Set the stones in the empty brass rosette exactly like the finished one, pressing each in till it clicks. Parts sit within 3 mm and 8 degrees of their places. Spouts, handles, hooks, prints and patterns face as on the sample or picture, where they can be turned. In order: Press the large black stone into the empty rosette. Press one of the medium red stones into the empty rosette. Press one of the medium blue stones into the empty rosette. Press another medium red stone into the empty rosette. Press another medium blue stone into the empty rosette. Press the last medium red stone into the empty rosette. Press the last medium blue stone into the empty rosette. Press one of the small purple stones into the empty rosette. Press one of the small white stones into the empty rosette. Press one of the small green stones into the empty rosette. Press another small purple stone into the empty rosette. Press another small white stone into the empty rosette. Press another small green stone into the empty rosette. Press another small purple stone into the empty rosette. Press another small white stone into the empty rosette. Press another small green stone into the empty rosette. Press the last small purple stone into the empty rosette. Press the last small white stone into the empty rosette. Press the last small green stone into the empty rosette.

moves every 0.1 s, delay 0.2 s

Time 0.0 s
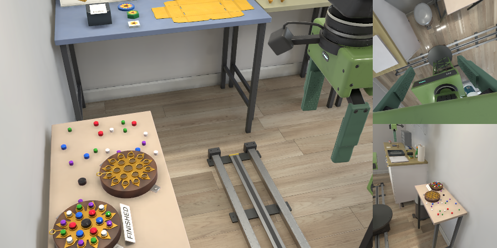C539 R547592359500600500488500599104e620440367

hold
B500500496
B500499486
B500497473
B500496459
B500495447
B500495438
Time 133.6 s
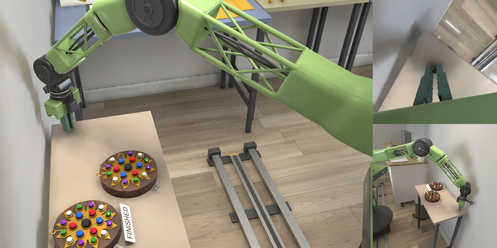C539 R402712503500600500545500589011e486583459

R533484473500505500500
R538485469500505499500
R541486467499505499500
R541487466499505499500
R542487467500505499500
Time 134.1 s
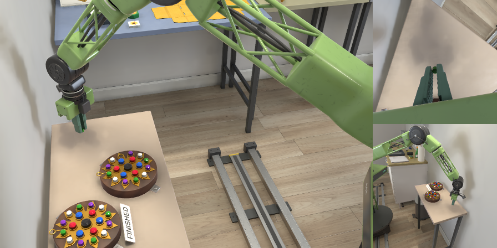C539 R418704490499600501552500585011e492564453

R542488467500505499500
R542490466499505500500
R540493467499504500500
R534498472500504499500
R527503479500505499500
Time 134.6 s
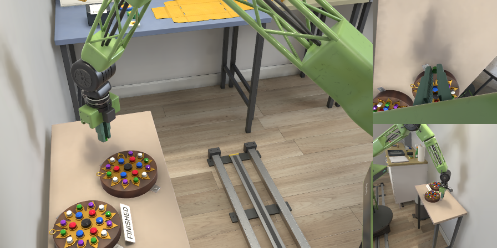C539 R440698472499600500560501580011e502543444

R516508487499505499500
R507508494
R502506498500501500500
hold
hold
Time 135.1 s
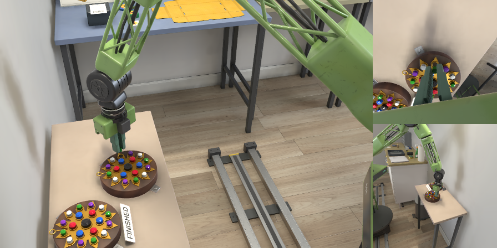C539 R450700464500600500565500576011e504538440

hold
R500504500
R500508500
R499510500
R499509500
R500507500
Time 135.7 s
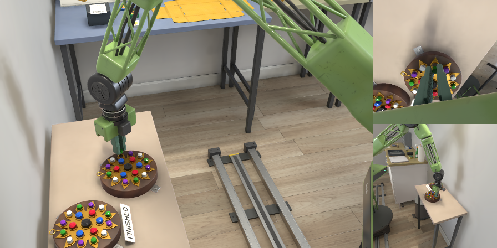C539 R450703464500600500566500576011e503539440

R500506500
R500506500
R500507500
R500507500
hold
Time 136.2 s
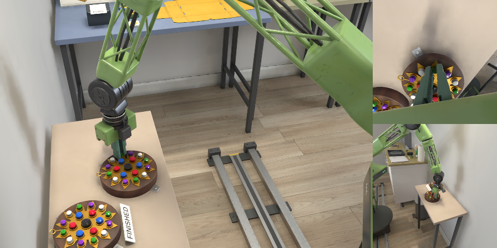C539 R450706464500600500566500576011e501542441

hold
R500504500
R500502500500500500510
R500502500500500500505
R500501500
hold
R500499500
R500495500
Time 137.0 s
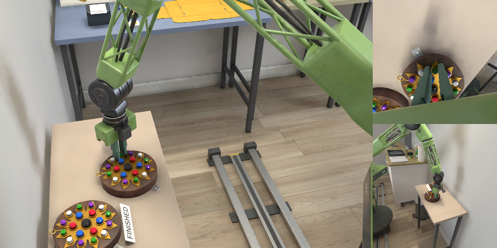C539 R450706464500600500566500576016e501542441

R500489500500500500540
R500477500500500500540
R500465500500500500540
R500456500500500500532
R500454500
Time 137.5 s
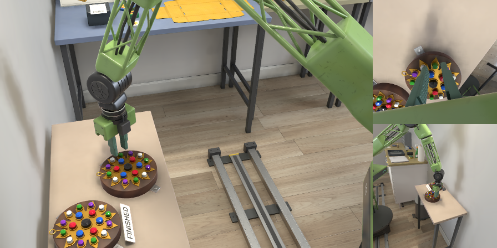C539 R450699464500600500565500576035e504538440

R500460500
R500468500
R499479500
R499488500
R500495500
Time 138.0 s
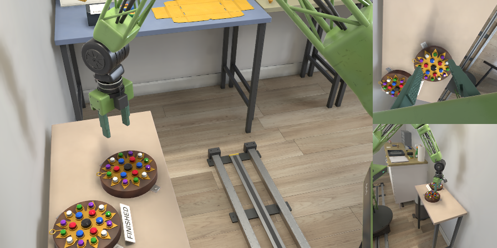C539 R450678464500600500565500576060e514524435

hold
hold
hold
hold
hold
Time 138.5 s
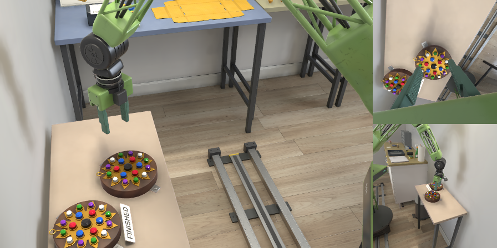C539 R450676464500600500566500576060e516522434

hold
hold
hold
hold
hold
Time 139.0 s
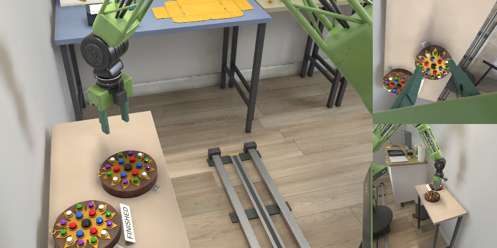C539 R450676464500600500566500576060e516523434

done
